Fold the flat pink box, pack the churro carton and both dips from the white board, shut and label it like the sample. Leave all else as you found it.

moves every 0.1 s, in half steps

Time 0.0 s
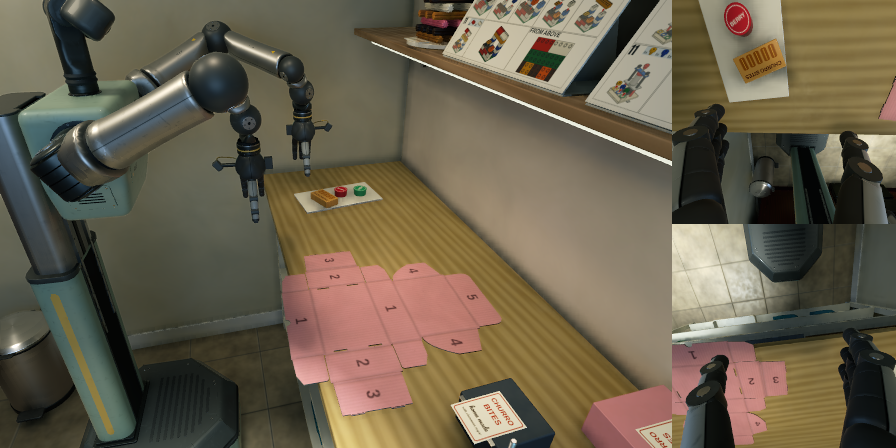C530 R446636508500600500480500598126t500425645i523574647m500574647r477574647e450542438 L475637582500600500520500402126t500576645i523426647m500426647r477426647e407544608

R498498499 L498498499
R498494499 L498494499
R497482498e502486501 L497482498e505486496
R497468498e502470501 L497466498e505468496
R497454498e500458500 L497452498e504458495
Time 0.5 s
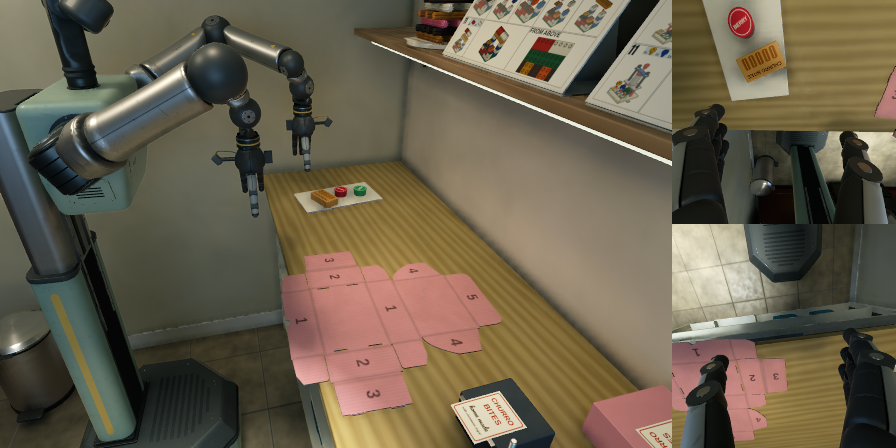C530 R446631509500600500480500598126t500425645i523574647m500574647r477574647e450538438 L475632582500600500520500402126t500576645i523426647m500426647r477426647e407540608

R497450498e498458499 L497448498e504458495
R500448497e498456499 L498448499e504458495
R500456497e502460501 L498456499e505460496
R498460499e502462501 L497460498e505462496
R498460499e502462501 L500458497e505462496
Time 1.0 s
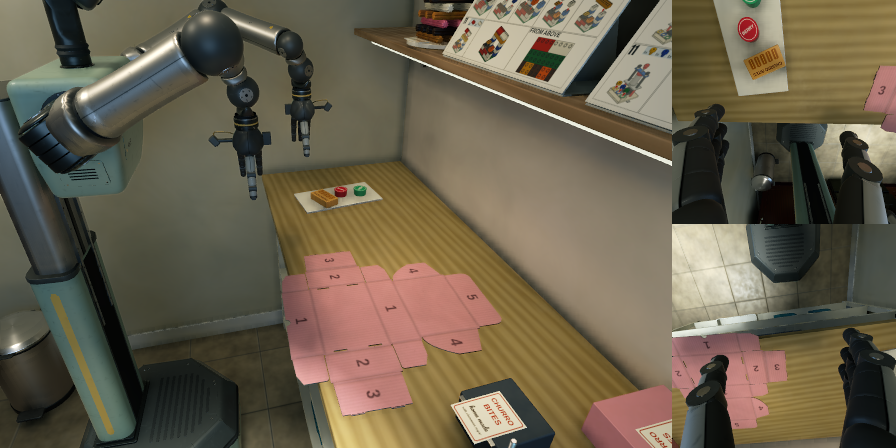C530 R446620508500600500480500598126t500425645i523574647m500574647r477574647e449526437 L475620582500600500520500402126t500576645i523426647m500426647r477426647e407528608

R497458498e502460501 L498456499e505460496
R497456498e502460501 L497456498e505460496
R497462498e503462502 L497462498e505462496
R497476498e505472504 L497476498e507472498
hold
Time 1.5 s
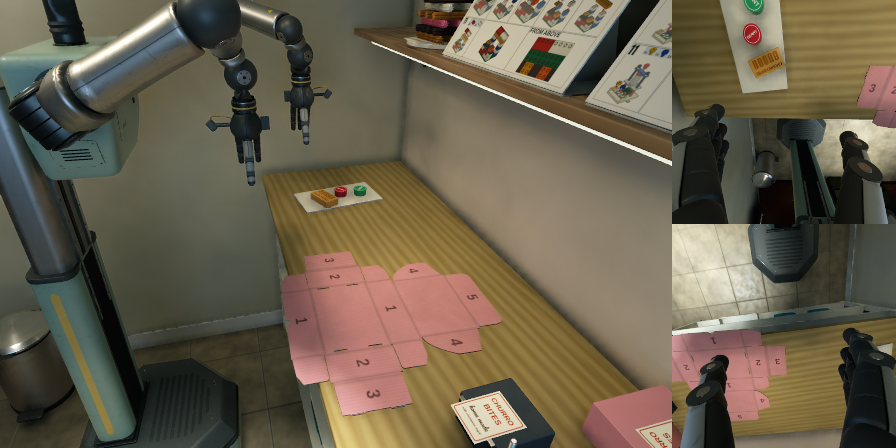C530 R446610508500600500480500598126t500425645i523574647m500574647r477574647e450516438 L475610582500600500520500402126t500576645i523426647m500426647r477426647e407518608

L498498499
hold
R498496499
hold
R505494486500500497500t500502500i500498500m500498500r500498500e496492489 Lt500497500i500503500m500503500r500503500
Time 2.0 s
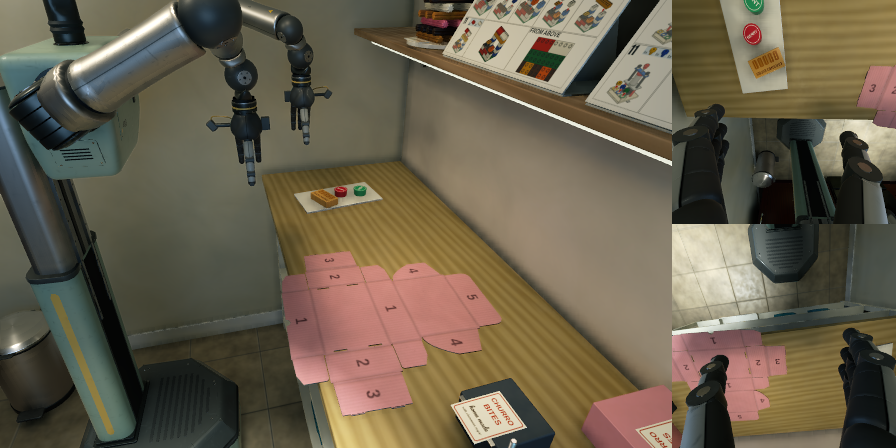C530 R446610508500600500480500598126t500425645i523574647m500574647r477574647e450515438 L475611582500600500520500402126t500576645i523426647m500426647r477426647e407518608

R530488452502500491500t500506500i500494500m500494500r500494500e480470454 Lt500494500i500506500m500506500r500506500
R550482420504500485500t500509500i500491500m500491500r500491500e474470419 L497496498t500491500i500509500m500509500r500509500
R557480405504500482500t500510500i500490500m500490500r500490500e475488405 Lt500490500i500510500m500510500r500510500
R559482404504500482500t500510499i500490499m500490499r500490499e475500405 L499494494t500490500i500510500m500510500r500510500
R560480407504500482500t500508499i500490499m500490499r500490499e473506405 Lt500492500i500510500m500510500r500510500
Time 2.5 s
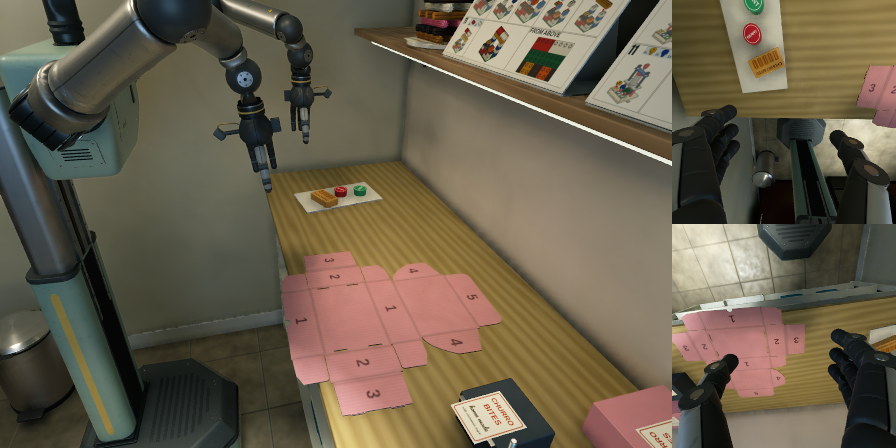C530 R461605487514599503480500598103t500438645i523559647m500559647r477559647e444511418 L475610582500600500520500402104t500562645i523440647m500441647r477441647e407518608

R561480408503500480500t500506500i500490500m500490500r500490500e467510406 L498496499t500494500i500510500m500510500r500510500
R559482409502500481500t500506500i500490500m500490500r500490500e464516409 Lt500494500i500511500m500511500r500511500
R559480409502500481500t500507500i500489500m500489500r500489500e462522412 L496496499t500493500i500511500m500511500r500511500
R559480409502500481500t500508500i500488500m500488500r500488500e460528415 L497494500t500492499i500511500m500511500r500511500
R551484421502500484500t500509499i500488500m500488500r500488500e463528430 L497496500t500492499i500511500m500511500r500511500
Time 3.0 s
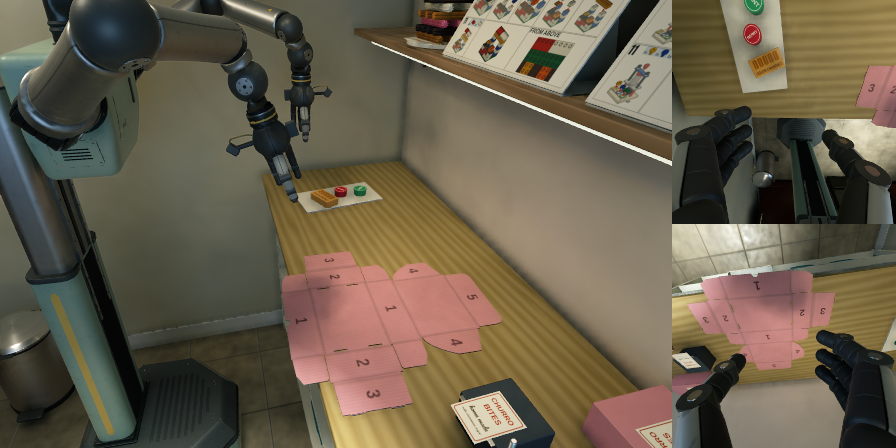C530 R478600462531595506480500598078t500447645i523543646m500543646r477543646e433516392 L475609582500600500520500402079t500553645i523457647m500457647r477457647e407517608

R528490454t500509499i500488500m500488500r500488500 Lt500491500i500512500m500512500r500512500
R507496488t500510500i500489500m500489500r500489500 Lt500491500i500512500m500512500r500512500
Rt500510500i500489500m500489500r500489500 Lt500490500i500512500m500512500r500512500
Rt500510500i500488500m500488500r500488500 Lt500490500i500512500m500512500r500512500
Rt500510500i500488500m500488500r500488500 Lt500490500i500512500m500512500r500512500
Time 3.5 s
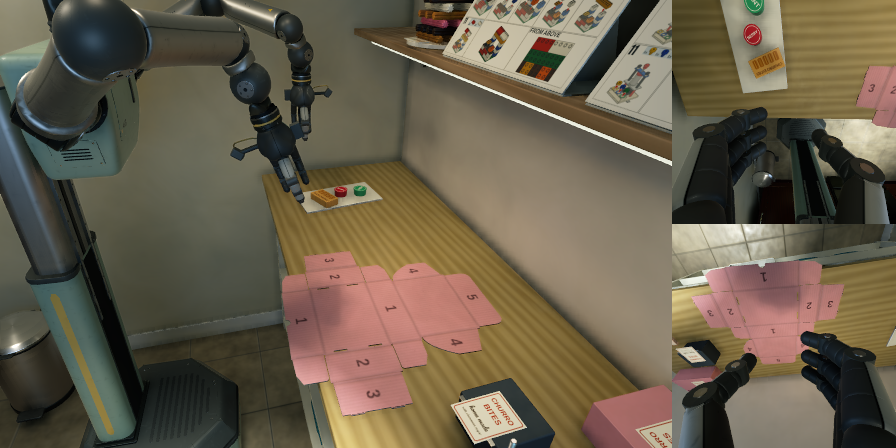C530 R481600459533594507480500598048t500460645i523526647m500526647r477526647e430518387 L475610582500600500520500402049t500541645i523474647m500474647r477474647e407517608

Rt500511500i500488500m500488500r500488500 Lt500489500i500512500m500512500r500512500
R496496499501500498500t500512500i500495500m500495500r500495500 L494496498t500489500i500506500m500506500r500506500
R494494501t500512500i500495500m500495500r500495500 L494496498t500488500i500505500m500505500r500505500
Rt500512500i500498500m500498500r500498500 Lt500488500
Rt500509500i500499500m500499500r500499500 Lt500488500
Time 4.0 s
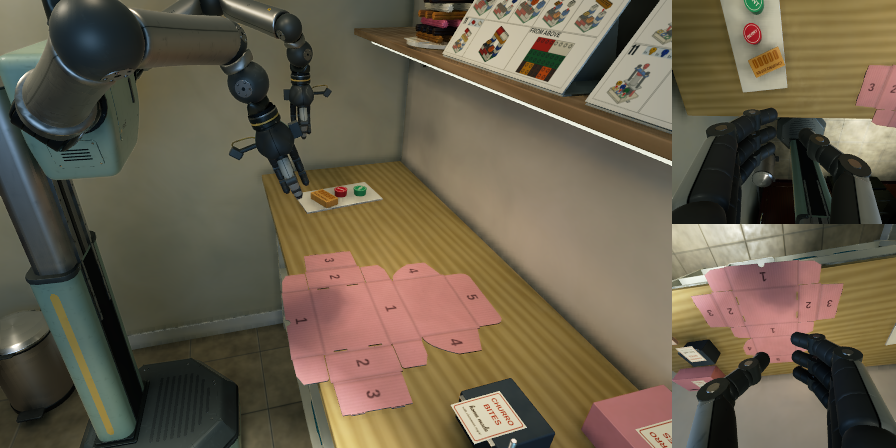C530 R480599459534594507480500598025t500474645i523517647m500517647r477517647e430518387 L475609581500600500520500402025t500526645i523484647m500484647r477484647e407517608

Rt500507498i500495499m500495499r500495499 Lt500492497i500505498m500505498r500505498
Rt500501500i500499500m500499500r500499500 L497498500t500498500i500500499m500500499r500500499
Rt500503500 Lt500497500i500499500m500499500r500499500 B501497500
Rt500505499i500498499m500498499r500498499 Lt500494499i500501500m500501500r500501500 B502489500
Rt500513496i500494498m500494498r500494498 Lt500486495i500506498m500506498r500506498 B504478500
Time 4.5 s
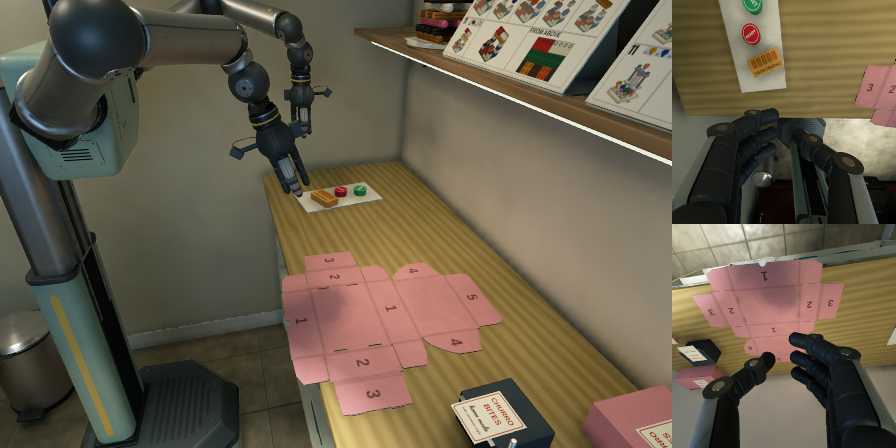C530 R481599457534594507480500598014t500482644i523514646m500514646r477514646e430518385 L475609580500600500520500402013t500517644i523486646m500486646r477486646e407517607

Rt500501500i500501500m500501500r500501500 Lt500499500i500499500m500499500r500499500 B506468500
B508458500
Rt500496502 B510450499
R499500494 B511443499
Lt500502501 B511440500
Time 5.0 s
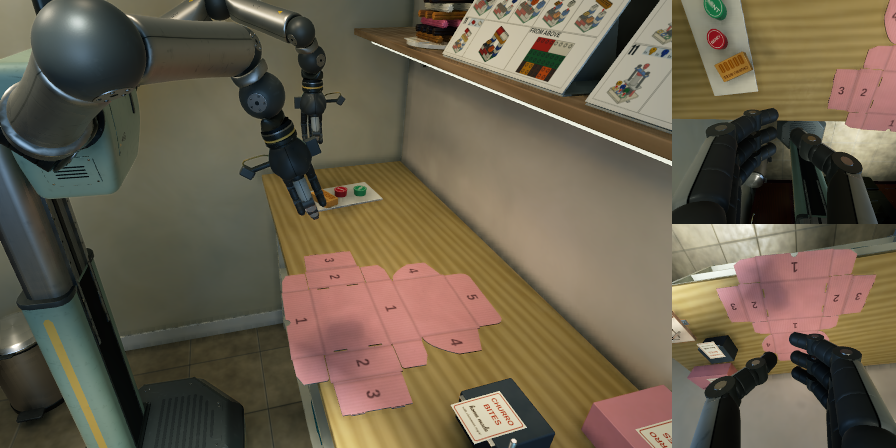C530 R492600431533594507480500598015t500483644i523515646m500515646r477515646e439518363 L486609554500600500519500402014t500516644i523485646m500485646r477485646e417517584

B512436500
B512437500
B512438499
B511440499
B511445500
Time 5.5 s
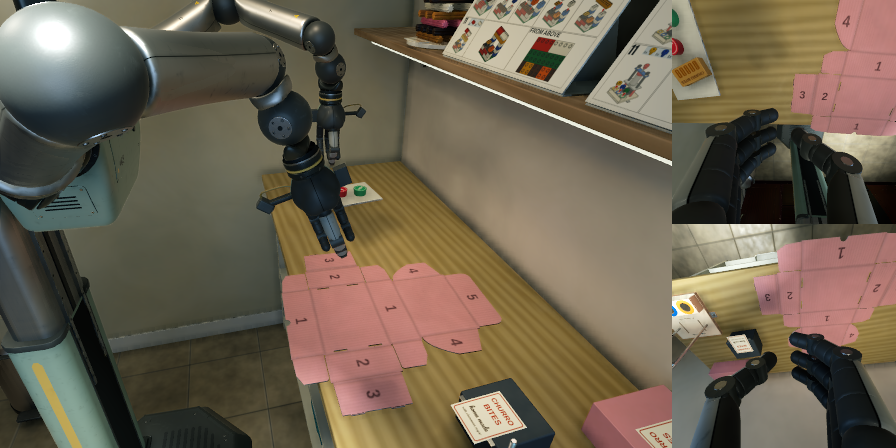C530 R503600402533594507480500598015t500483645i523515646m500515646r477515646e452518330 L498609525500600500519500402015t500517645i523484646m500484646r477484646e430517552

B509451500
B508459500
B506468500
B504479500
B502490500
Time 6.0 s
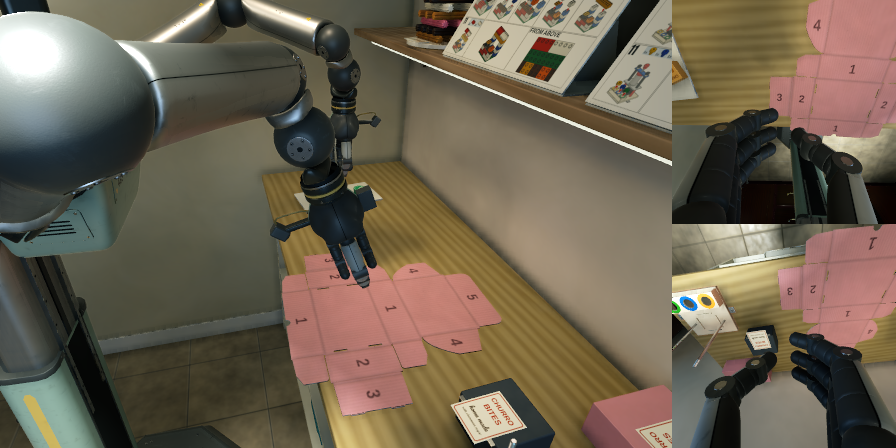C530 R512600382533594507480499598015t500483645i523515646m500515646r477515646e460518312 L507609505500600501519501402015t500517645i523484646m500484646r477484646e438517533

hold
hold
hold
hold
hold
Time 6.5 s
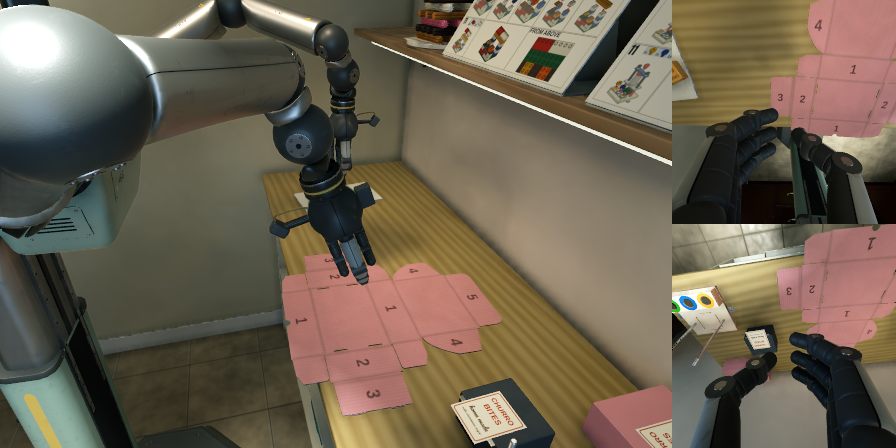C530 R511599383534594507480500598015t500483645i523515646m500515646r477515646e461518311 L506609506500600500519500402015t500517645i523484646m500484646r477484646e438517533

hold
hold
hold
hold
hold
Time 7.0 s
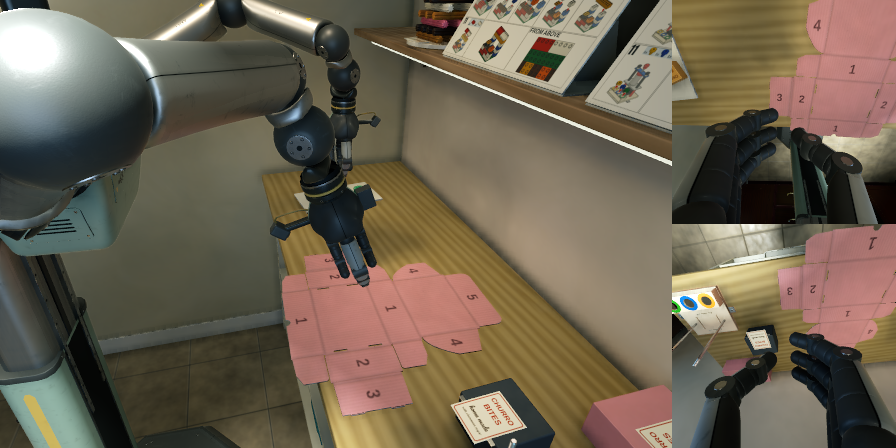C530 R511599383533594507480500598015t500483645i523515646m500515646r477515646e461518311 L506609506500600500519500402015t500517645i523484646m500484646r477484646e438517533

L497498500500498500500
L496498499500494500500
L494498498500490500500
L493498499501486498500
L492498501500480497500
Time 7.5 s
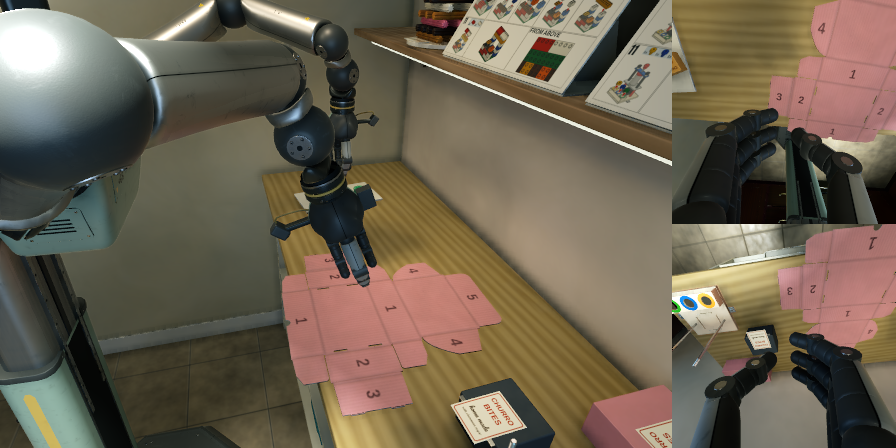C530 R511599383533594507480500598015t500483645i523515646m500515646r477515646e461518311 L506609505501600501528500404015t500517645i523484646m500484646r477484646e438517533

L492498501500476497500
L489498501500472500500
L490498500500466500500e498500503
L488498499500462497500e494498505
L486496499501460496500
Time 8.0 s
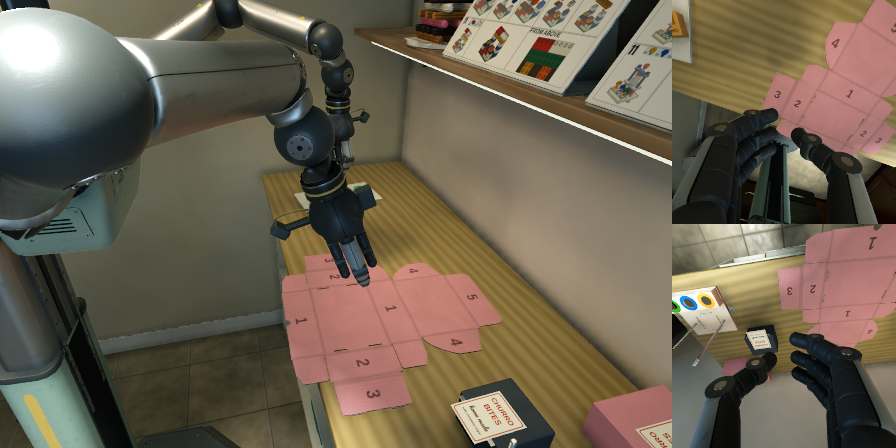C530 R511600383533594507480500598015t500483645i523515646m500515646r477515646e461518311 L503609506502600501556499417015t500517645i523484646m500484646r477484646e436518536

L484496501500456497500
L486496502498452496500
L486496502498448496500e491504511
L484494501498444496500e490500510
L484494501499442494500e489504511
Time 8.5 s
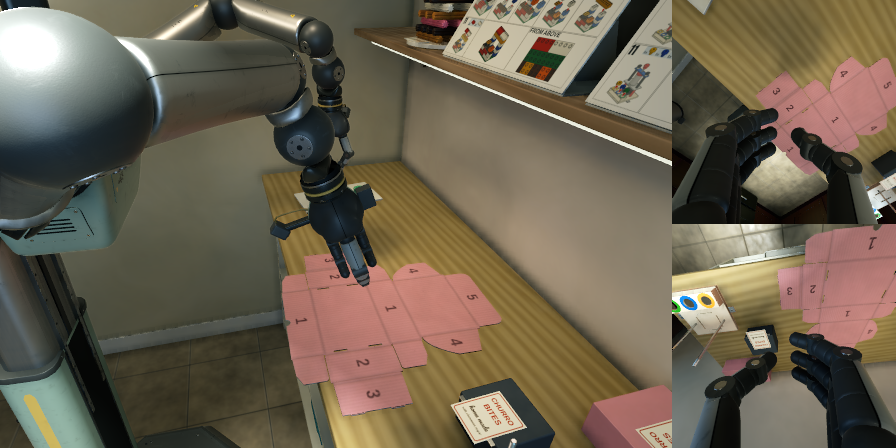C530 R511599383533594507480500598015t500483645i523515646m500515646r477515646e461518311 L500608506506600501588495453015t500517645i523484646m500484646r477484646e432519540

L483494499498442493500e490508513
L483492499496440495500e489506514
L483492502495438494500e486506515
L483494502496436492500e486508515
L483492502493436492500e486508515
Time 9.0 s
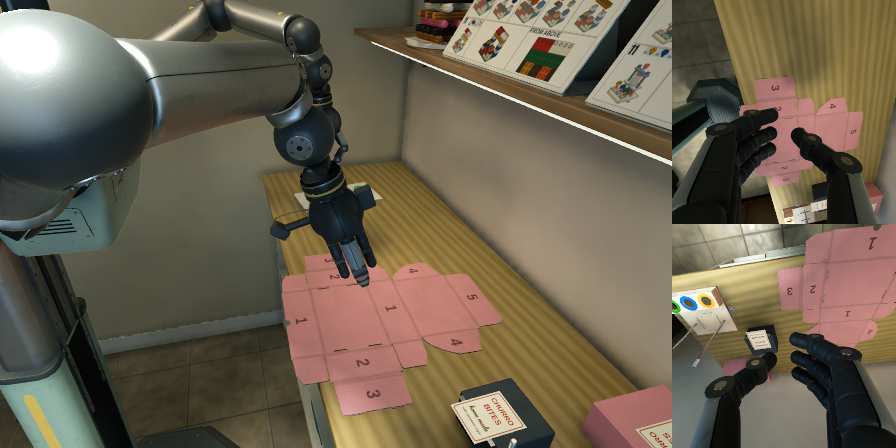C530 R511599383533594507480500598015t500483645i523515646m500515646r477515646e461518311 L496606506512599503599488509015t500517645i523484646m500484646r477484646e428520544

L484490501493436492500e486506515
L484490501492436491500e485506513
L484490501492436491500
L485490503492438491500
L485490503490438490500
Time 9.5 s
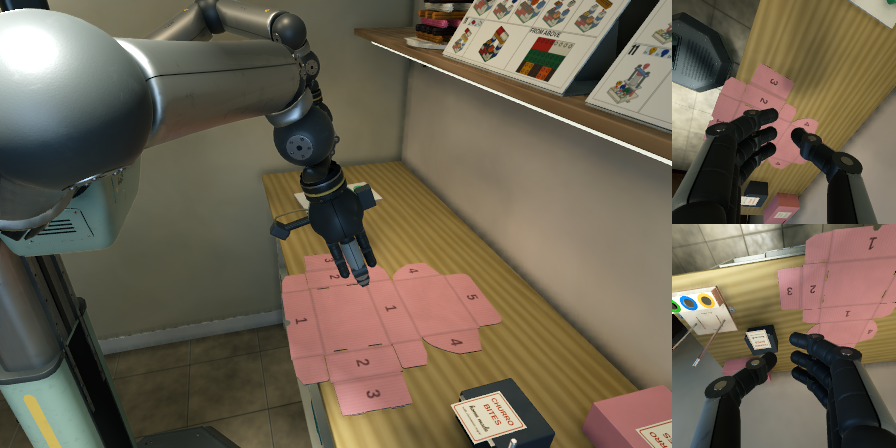C530 R511599383533594507480500598015t500483645i523515646m500515646r477515646e461518311 L493604507518598504575483564015t500517645i523484646m500484646r477484646e423522549

L486490502490442490500
L488490503490444490500
L488490503490444490500
L488492503490448490500
L489492501489452491500
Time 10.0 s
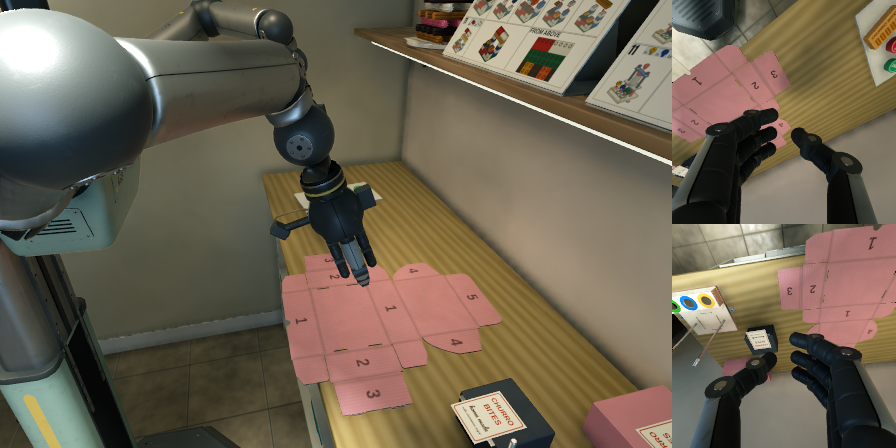C530 R511599383533594507480500598015t500483645i523515646m500515646r477515646e461518311 L490602508526597506532486594015t500517645i523484646m500484646r477484646e418524552

L489490501487454490500
L489490501489458491500
L490492503489462491500e489498504
L492492501491466493500e491498505
L492492501492470494500
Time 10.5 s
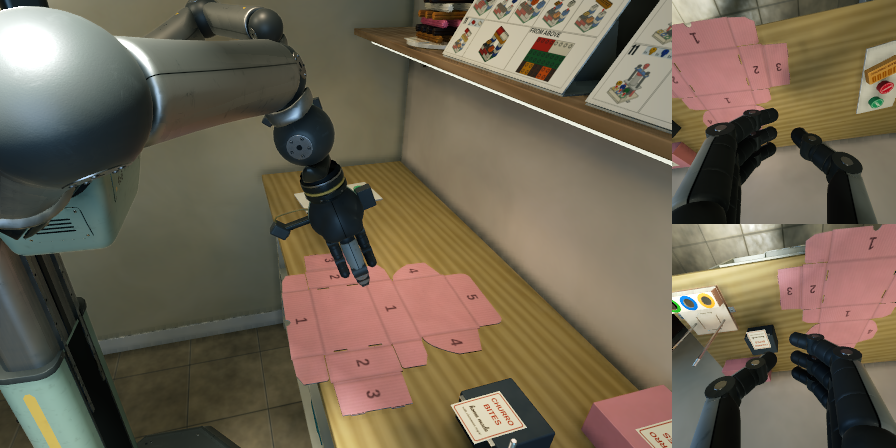C530 R511599383533594507480500598015t500483645i523515646m500515646r477515646e461518311 L488600508531595506496495600015t500517645i523484646m500484646r477484646e414525555

L494494501494476495500
L494496501494480495500
L494496501495484496500
L494496501498490496500
hold
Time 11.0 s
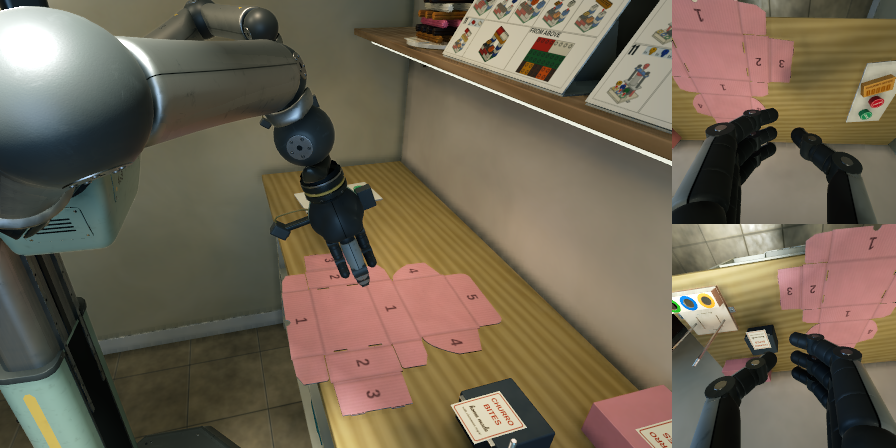C530 R511599383533594507480500598015t500483645i523515646m500515646r477515646e461518311 L488599509533594507481499598015t500517645i523484646m500484646r477484646e413526556

L497498500498498499500
hold
hold
hold
hold
R484546505517496511500 L486546489482504504500e478520516
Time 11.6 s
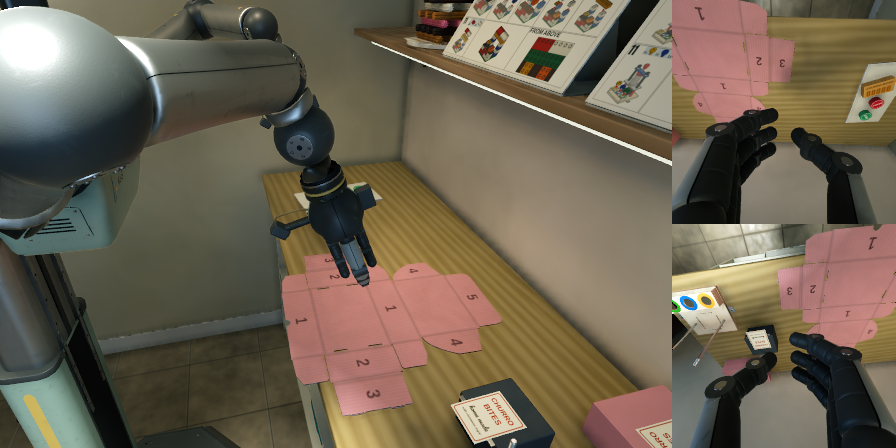C530 R511600383533594508480498598015t500483645i523515646m500515646r477515646e461518311 L488600508534594505480502598015t500517645i523484646m500484646r477484646e412526556

R470594512534494521500 L473596479461506508500e456562537
R463614515540492526500 L467616474453506509500
R464612517540492526500 L467618477451506507500
R465614516540492526500 L467618477452508506500
R466612517542492525500e488572476 L467616477452508506500
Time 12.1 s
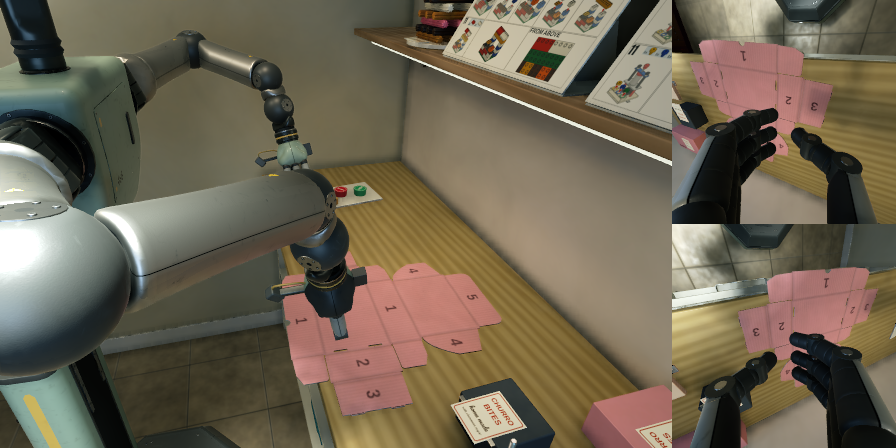C530 R502631388508590544478459588015t500483645i523515646m500515646r477515646e457541298 L479631501525590463485541590015t500517645i523484646m500484646r477484646e400546565

R466612514542492525500 L469616478452506506500
R466614514542494525500 L469618478452506506500
R468614515538494522500 L472618478457506507500
R471618515534494521500 L474620478459506506500e540552488
R478620516525496514500e536582535 L485620481473504502500
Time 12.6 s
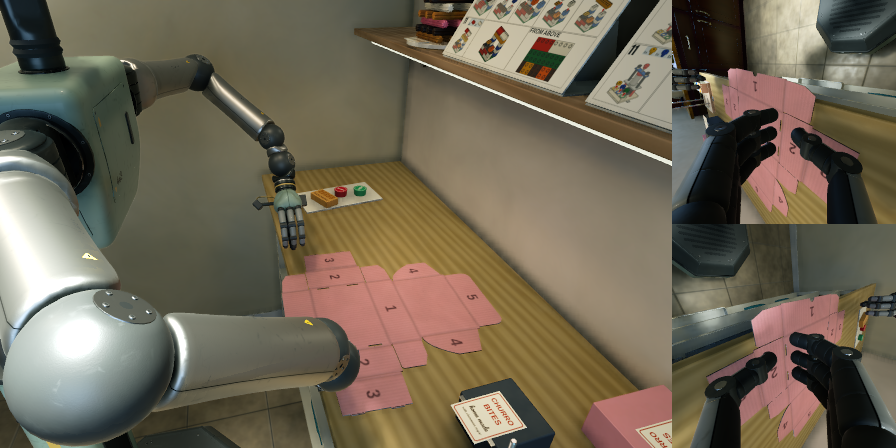C530 R494659393488571569485430569015t500483645i523515646m500515646r477515646e461559299 L473660495517571432485570570015t500517645i523484646m500484646r477484646e401562565

R483612515512498507500e526588535 L492612484487502500500
R490570510 L494572488
R495522504
hold
hold
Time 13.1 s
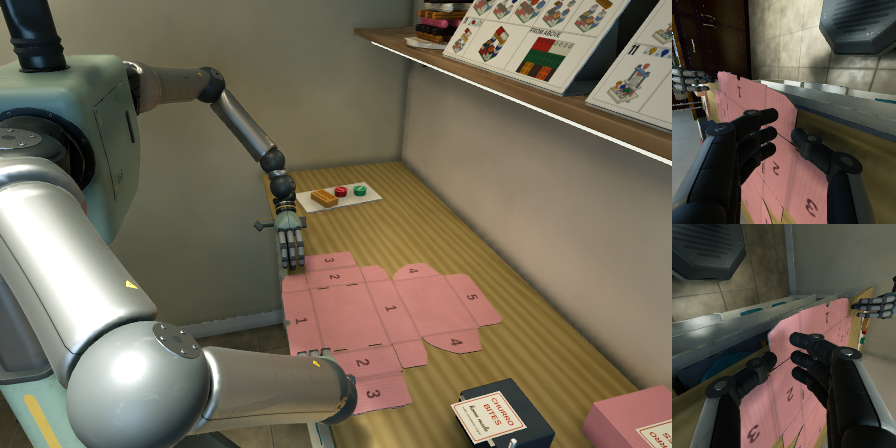C530 R492674396485567573487425565015t500483645i523515646m500515646r477515646e464571304 L472676492516567427486574565015t500517645i523484646m500484646r477484646e408570562

hold
L500500500
R501500498 L501500498
R502500497 L503500500
R501498498
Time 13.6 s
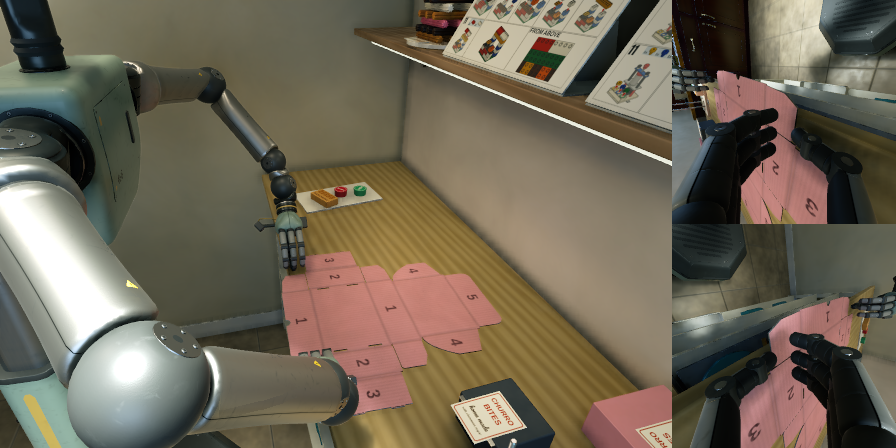C530 R493675395485567573487425565015t500483645i523515646m500515646r477515646e464571304 L473676492516567428486574566015t500517645i523484646m500484646r477484646e409570562

hold
hold
hold
R499508502 L498508496
R499516504499500502500 L499516492
R496512515 L502510481
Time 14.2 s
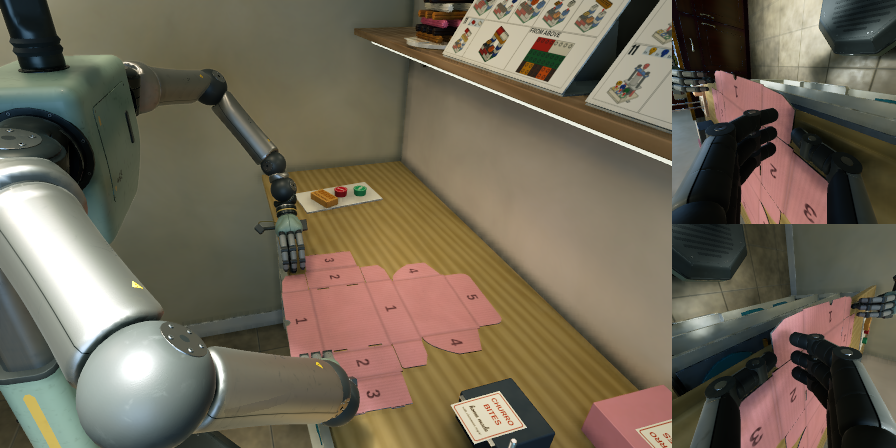C530 R493677396484567573487426566015t500483645i523515646m500515646r477515646e465572305 L473678491516567428486574566014t500516645i523484646m500484646r477484646e410571561

R493504525 L505502474
R494500518 L502500478
R497496508 L499498489
R497486508 L499488489
R495474509 L500474487t500501500
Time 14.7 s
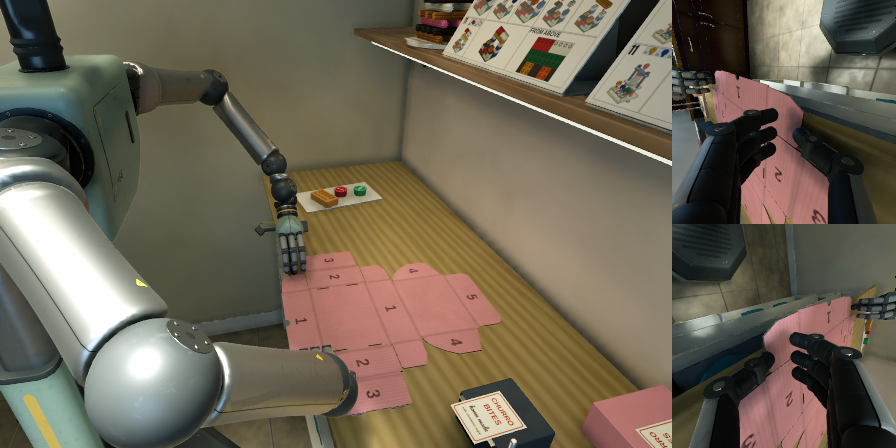C530 R493675399485568572487426566018t500479645i523515646m500515646r477515646e466572306 L473677488516568428486574566018t500520646i523484646m500484646r477484646e411571561

R495458516t500503500 L502460481t500499500
R493448525 L504448472
R490450538t500506499 L507448462t500494499
R487456549t500508498 L508454451t500491498
R486470560t500509498e521494519 L512468439t500489498
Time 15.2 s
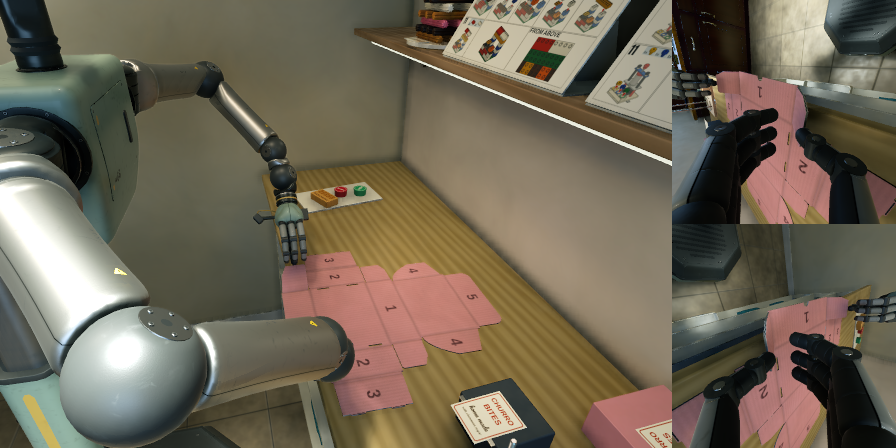C530 R491663406485568572487427567013t500484644i523515646m500515646r477515646e465567304 L475664483516569429486573567017t500519644i523484646m500484646r477484646e408566562

R485486565t500506499 L514486430t500490498e535504487
R486500560t500499502 L514502433t500498501
R487508556t500494503 L512508439t500506504
R486518550t500490504 L509518446t500510505
R486526550t500487505 L508526451t500514506
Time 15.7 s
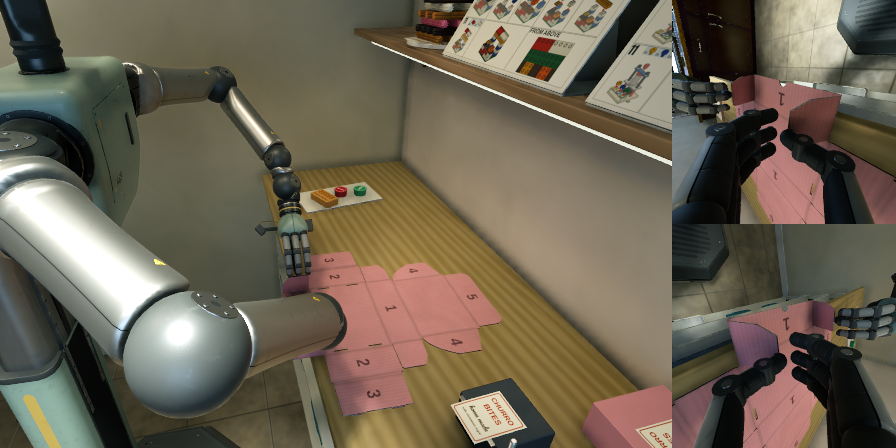C530 R488663420484567573487426565004t500494640i523515646m500515646r477515646e471569311 L478664467516567427486574566003t500505640i523484646m500484646r477484646e418569558

R487538543t500484506 L508538458t500517507
R489540540t500488504 L508540461t500512504
R492544527t500491503 L504544472t500509502
R493536515 L499536482
R502480501t500497501 L501480498
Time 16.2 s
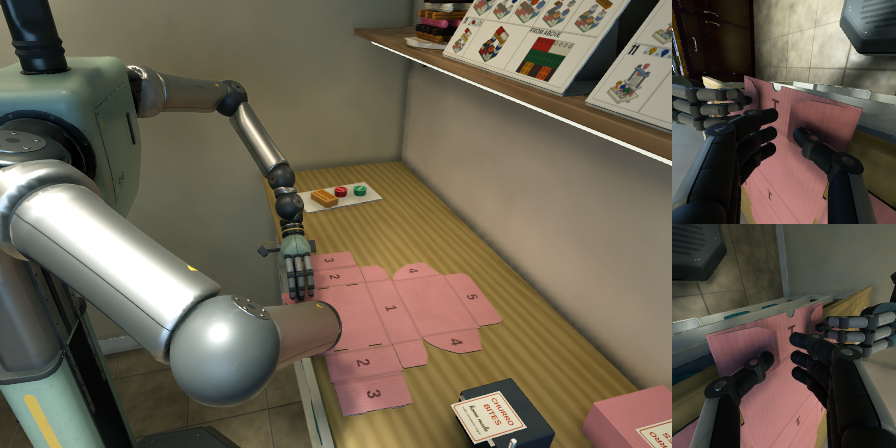C530 R486673429484567573487426566019t500479646i523515646m500515646r477515646e475578320 L480674459516567427486574565018t500520646i523484646m500484646r477484646e425577553

R513420487e497450475 L503420515t500504501e484450521
R531396473500500497500t500499500e490434464 L516396535500500497500t500501500e472436529
R545410459501498496500t500504498e484444465 L524410554501500496500t500497499e470446525
R566452448502500494500t500505498e487466475 L539452576502500494500t500495498
R588490436502500491500e493482489 L554488593502502491500
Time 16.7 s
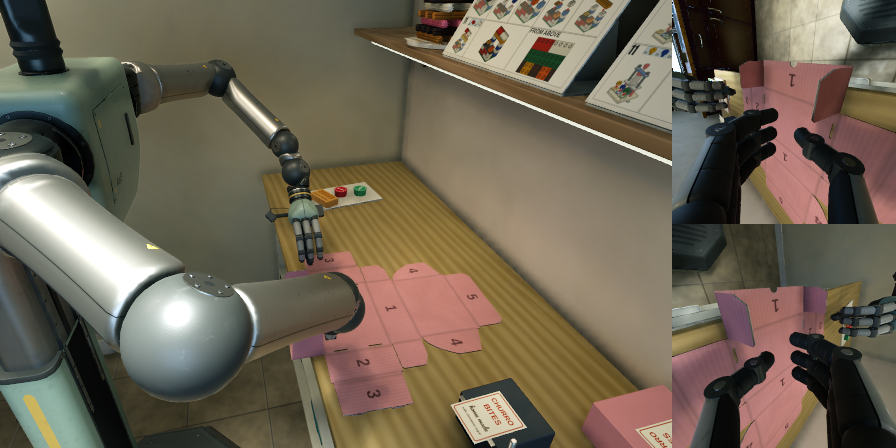C530 R497654420487567573485426565018t500480646i523515646m500515646r477515646e472565311 L486655471518567428488574566019t500521646i523484646m500484646r477484646e418564559

R596508433503498490500 L561506601502500491500
R599512435503500490500 L562510599501500488500
R596522438501500488500 L562520596503500490500t500499500
R595526450500500490500 L566526584502500491500t500499500
R592546476499500494500 L576546559502500494500
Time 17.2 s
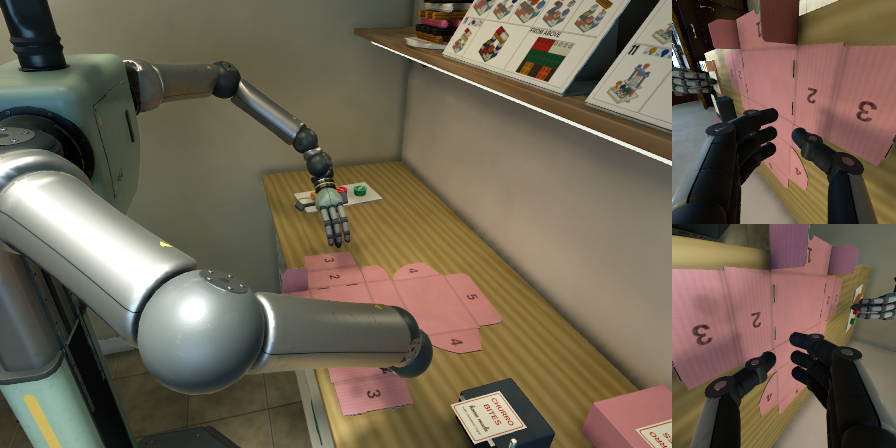C530 R527659403493567574477426564016t500482645i523515646m500515646r477515646e474566314 L506660499524566429495574567016t500518645i523484646m500484646r477484646e421565557

R594566500 L586564539
R585572515501500498500 L584570522
R579568516 L579570519
R550544511 L550544511
R518516506 L519516502
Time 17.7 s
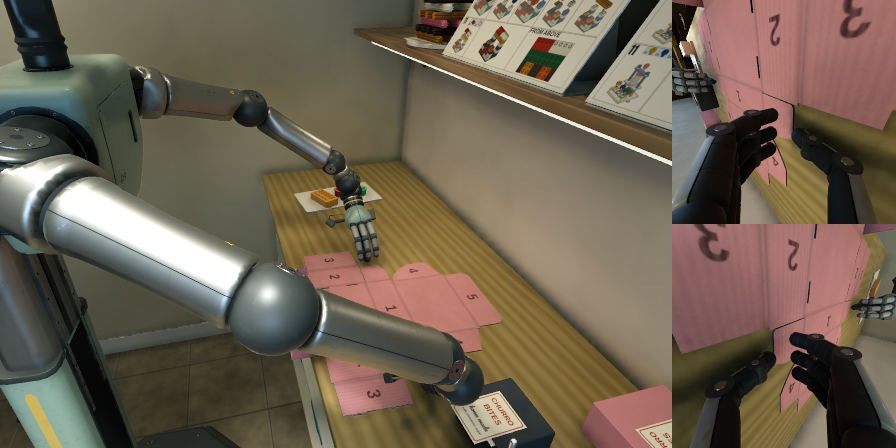C530 R546676406492566575477426563016t500482645i523515646m500515646r477515646e483581338 L525676504524566429496574567016t500518645i523484646m500484646r477484646e440580540

hold
hold
hold
L500500500
R500502500 L500502497
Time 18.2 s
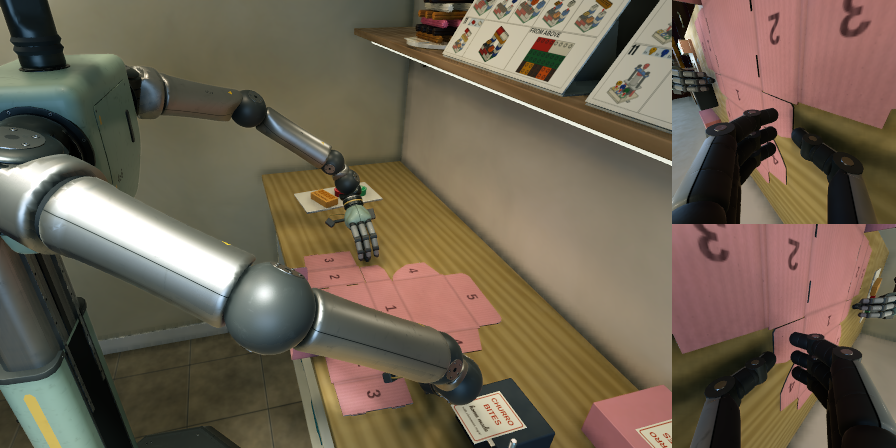C530 R546675406493566575477426563016t500482645i523515646m500515646r477515646e483581338 L525676504524566429496573568016t500518645i523484646m500484646r477484646e440580539

R494504501 L496508492
R489506507500500497500 L494510485500502500500
R488502519 L497506475
R490500525 L501500473
R495500516 L500500480
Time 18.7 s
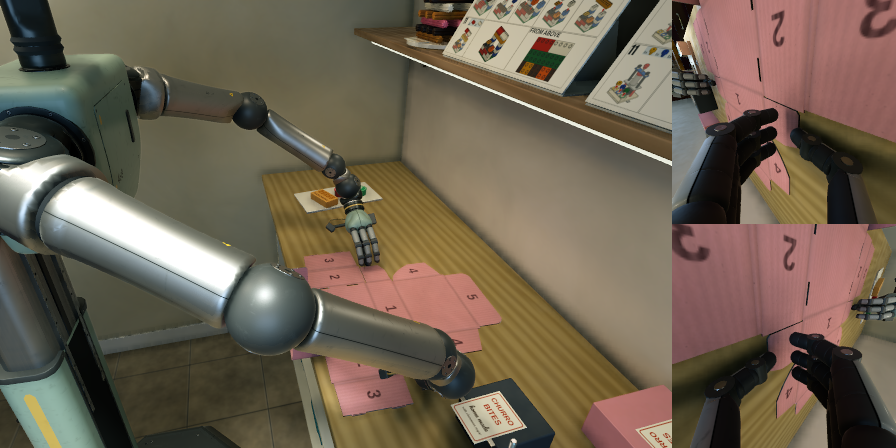C530 R545676409494567574476427564016t500482645i523515646m500515646r477515646e483581339 L525678499524567429496573568015t500517644i523484646m500484646r477484646e441581538

R495496506 L500496490
R497484508t500501500 L500486490t500501501
R494470511502500501500 L500470487
R492456517 L502454481
R489448527t500505499 L502446471
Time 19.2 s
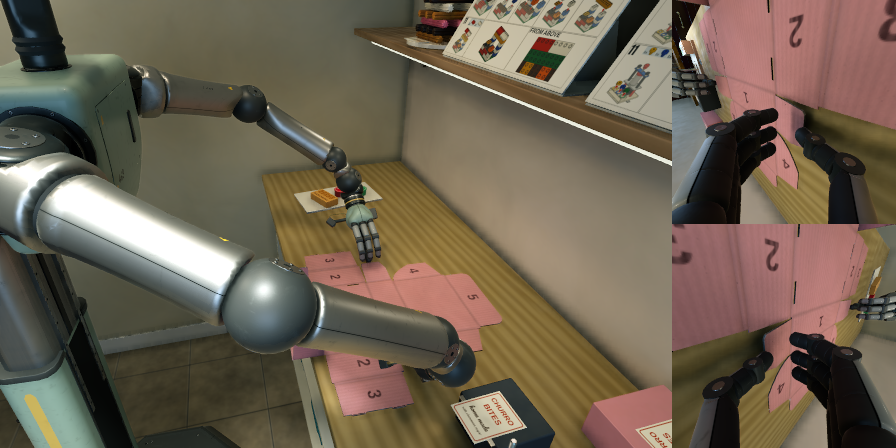C530 R544670411494567574477427564020t500478646i523515646m500515646r477515646e483578336 L526671498524567430496573569021t500523646i523484646m500484646r477484646e440577540

R488448539e508472499 L505448458t500494499
R486458550t500507498e509478507 L508458448t500492498e511480496
R485474559t500507498 L509474436496502499500t500492498e517488488
R485488562 L512488436t500495499
R483500560t500499501 L510500439t500500501
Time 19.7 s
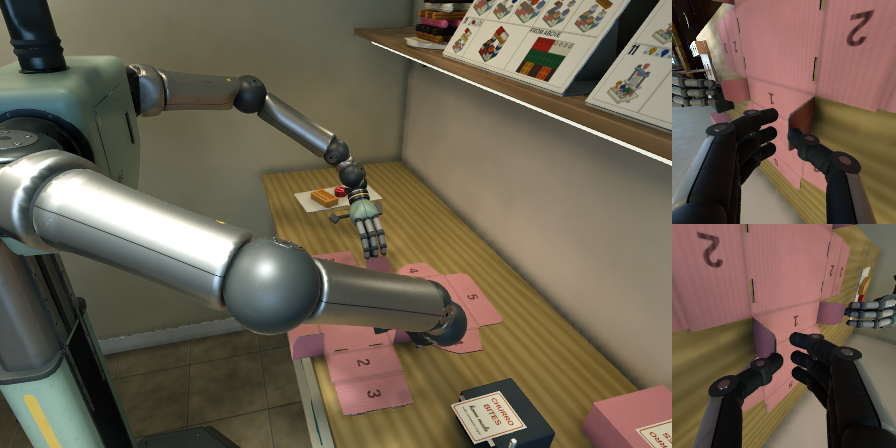C530 R542661423494566574476427564007t500491641i523515646m500515646r477515646e485571336 L528663485524567429497573568012t500514643i523484646m500484646r477484646e441571541

R482508559t500494503 L510504442t500502501
R482518552t500491504 L508510448t500502501
R483528548t500488505 L507520449t500503501
R486540540t500486506 L506532457t500503501
R490542538t500489504 L507540462t500503501
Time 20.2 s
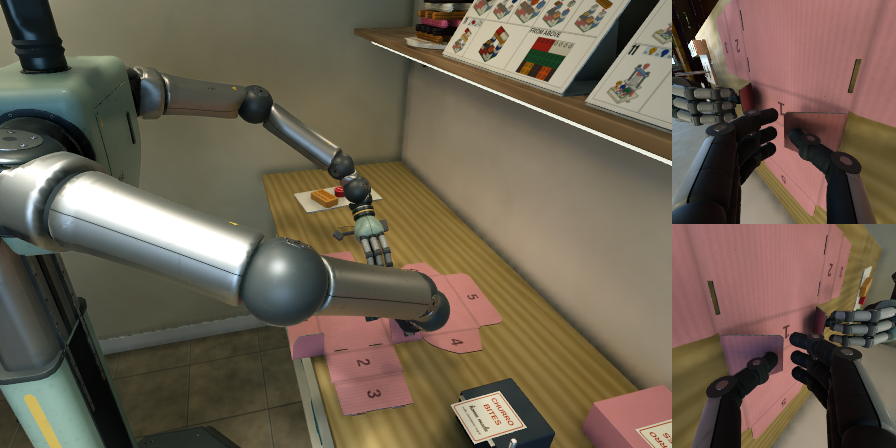C530 R539667437493566575477426563015t500483645i523515646m500515646r477515646e486576344 L531669472524566429497574568014t500516644i523484646m500484646r477484646e446576535

R492546527 L504546472t500503501
R492528514 L499530484
R492468497 L492468501t500503501
R492414478t500499500 L483412515
R486396459500500500500t500501499e500430439 L473394532500500500500
